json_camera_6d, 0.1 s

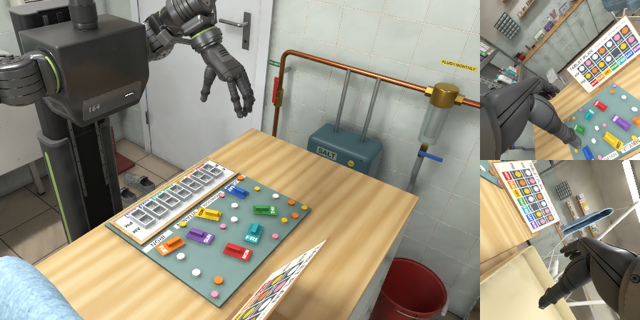R -463 225 620, 19 98 4, 84 -14 -52, 81, tips 13 -10 103, 18 89 104, 3 90 105, -11 90 102, -24 88 86. L -36 -112 792, -5 82 57, -80 -37 47, 81, tips 13 10 103, 18 -89 104, 3 -90 105, -11 -90 102, -24 -88 86. Base. Camera 699, 5 -82 -57
{"right": {"position": [-0.463, 0.225, 0.620], "rotation": [0.508, -0.132, 0.851, 0.841, -0.136, -0.524], "gripper": 0.081, "thumb": [0.013, -0.010, 0.103], "index": [0.018, 0.089, 0.104], "middle": [0.003, 0.090, 0.105], "ring": [-0.011, 0.090, 0.102], "little": [-0.024, 0.088, 0.086]}, "left": {"position": [-0.036, -0.112, 0.792], "rotation": [-0.598, 0.428, -0.678, -0.800, -0.375, 0.468], "gripper": 0.081, "thumb": [0.013, 0.010, 0.103], "index": [0.018, -0.089, 0.104], "middle": [0.003, -0.090, 0.105], "ring": [-0.011, -0.090, 0.102], "little": [-0.024, -0.088, 0.086]}, "base": [0.000, 0.000, 0.000]}

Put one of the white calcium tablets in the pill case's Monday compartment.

{"right": {"position": [-0.383, 0.238, 0.657], "rotation": [0.212, -0.306, 0.928, 0.969, -0.057, -0.240], "gripper": 0.081, "thumb": [0.013, -0.010, 0.103], "index": [0.018, 0.089, 0.104], "middle": [0.003, 0.090, 0.105], "ring": [-0.011, 0.090, 0.102], "little": [-0.024, 0.088, 0.086]}, "left": {"position": [-0.036, -0.112, 0.792], "rotation": [-0.598, 0.429, -0.677, -0.800, -0.376, 0.468], "gripper": 0.081, "thumb": [0.013, 0.010, 0.103], "index": [0.018, -0.089, 0.104], "middle": [0.003, -0.090, 0.105], "ring": [-0.011, -0.090, 0.102], "little": [-0.024, -0.088, 0.086]}, "base": [0.000, 0.000, 0.000]}
